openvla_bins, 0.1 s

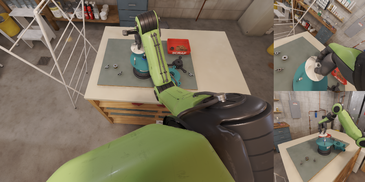R 10 -257 639, 0 42 91, -10 -90 42, 17, tips 15 26 124, 23 58 126, 6 59 125, -11 43 56. Base. Head -24 63. Camera 694, 0 -45 -89

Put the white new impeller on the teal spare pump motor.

128 128 128 128 128 128 5 128 128 128 128 128 128 128 128 128 128 128 128 127 128 123 128 128
